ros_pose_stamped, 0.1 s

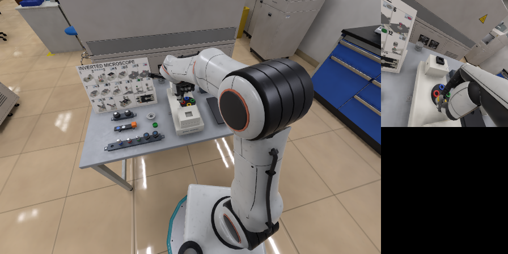R 640 271 877, -1 0 -100, 98 -17 -1, 7, tips 21 46 176, 22 84 178, 9 64 89, -14 61 80, -31 59 73. Base. Camera 15 164 1434, 59 5 -80, 9 -100 0
pose: {position: {x: 0.6400, y: 0.2708, z: 0.8770}, orientation: {x: -0.766, y: -0.643, z: 0.002, w: 0.004}}
gripper: {position: 0.0071}
thumb: {thumb_x: 0.0214, thumb_y: 0.0457, thumb_z: 0.1762}
index: {index_x: 0.0223, index_y: 0.0842, index_z: 0.1777}
middle: {middle_x: 0.0094, middle_y: 0.0641, middle_z: 0.0888}
ring: {ring_x: -0.0141, ring_y: 0.0610, ring_z: 0.0798}
little: {little_x: -0.0311, little_y: 0.0591, little_z: 0.0725}
base: {forward: 0.0000, left: 0.0000, turn_left: 0.000}

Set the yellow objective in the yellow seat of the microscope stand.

pose: {position: {x: 0.6576, y: 0.2357, z: 0.8623}, orientation: {x: -0.770, y: -0.639, z: 0.004, w: -0.001}}
gripper: {position: 0.0000}
thumb: {thumb_x: 0.0224, thumb_y: 0.0600, thumb_z: 0.1717}
index: {index_x: 0.0242, index_y: 0.0711, index_z: 0.1734}
middle: {middle_x: 0.0093, middle_y: 0.0641, middle_z: 0.0887}
ring: {ring_x: -0.0145, ring_y: 0.0606, ring_z: 0.0798}
little: {little_x: -0.0301, little_y: 0.0586, little_z: 0.0730}
